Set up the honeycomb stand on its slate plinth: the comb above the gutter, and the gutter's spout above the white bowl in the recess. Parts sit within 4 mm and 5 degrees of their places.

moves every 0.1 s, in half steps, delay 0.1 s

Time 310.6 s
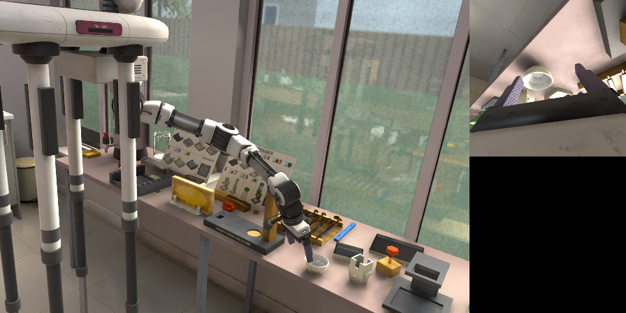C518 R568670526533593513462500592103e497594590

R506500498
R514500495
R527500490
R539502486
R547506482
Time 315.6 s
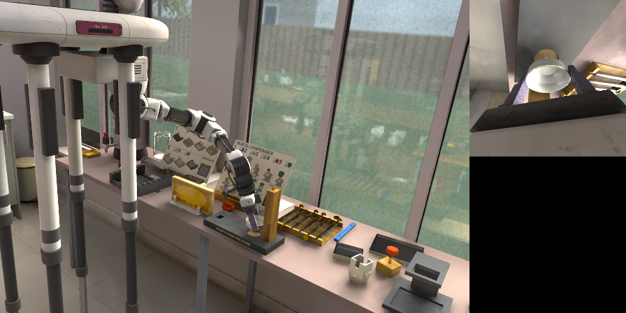C518 R533670566535594496513500599077e473597648

R500502500
R498506501501498502500
R497512502
R497516502500500503500
R498518501498500501500
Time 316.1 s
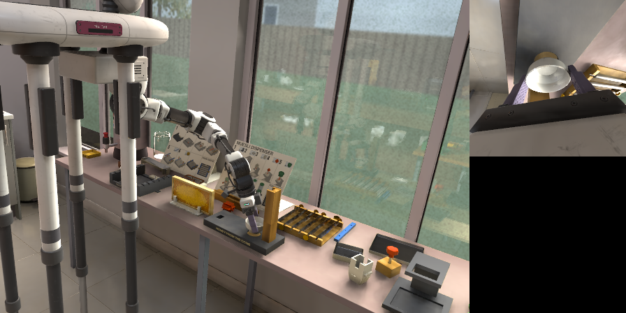C518 R532672566534594497512499599077e473597648

R498516501
R500512500
R500508500
hold
hold
R500502500501500502522
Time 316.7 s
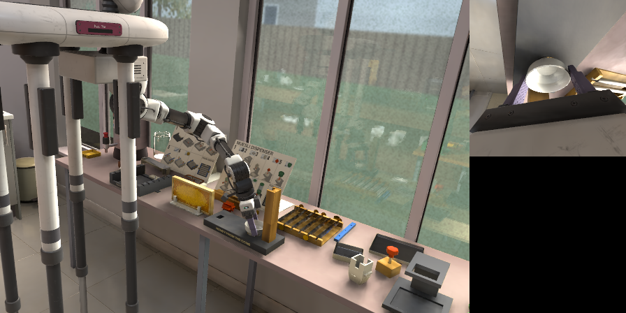C518 R532675566534594496512500599077e472600648

hold
hold
hold
hold
R498498501
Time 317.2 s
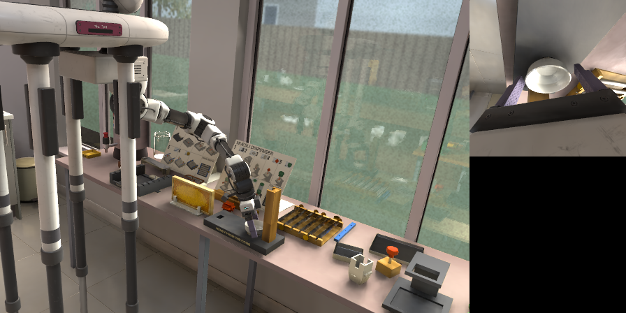C518 R532675566533594496512500599099e473600647

R497492500
R494484502
R490470503e500478510
R482456506501504504500
R474444512501510514500
